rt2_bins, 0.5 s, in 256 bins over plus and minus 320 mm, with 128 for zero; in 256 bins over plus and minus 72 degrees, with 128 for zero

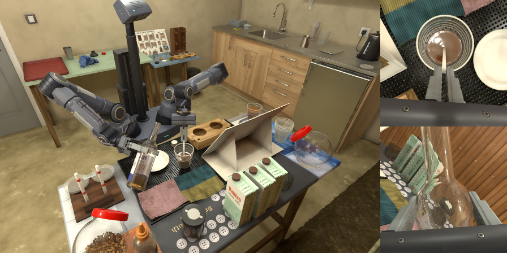R 540 -189 193, 87 49 0, 35 -61 71, 74. L 474 8 128, 31 -20 -93, -56 -83 -1, 5. Base. Camera 1172 -428 782, -68 46 -58, 56 83 0

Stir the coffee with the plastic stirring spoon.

0 128 128 128 128 128 128 108 129 130 125 126 126 116 208 128 128 128
